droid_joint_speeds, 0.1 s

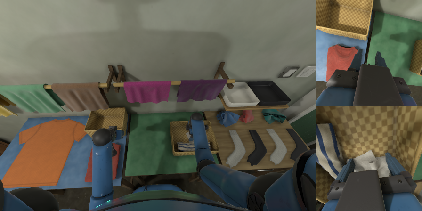R joints 7 13 73 0 -86 -95, 512 -272 804, 0 0 -100, 100 -4 0, 94. L joints 1 -12 134 0 -92 -1, 441 219 1007, 49 0 -87, 0 -100 0, 40. Torso joints 765. Base. Head -3 52. Camera 106 -4 1684, 62 -3 -78, -5 -100 0

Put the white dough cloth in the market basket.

[0.00, -0.01, 0.05, 0.00, -0.03, 0.00, 0.00, 0.00, -0.01, 0.01, 0.00, 0.00, 0.00, 0.57, 0.001, 0.000, 0.000, 0.00, 0.00, 0.00]
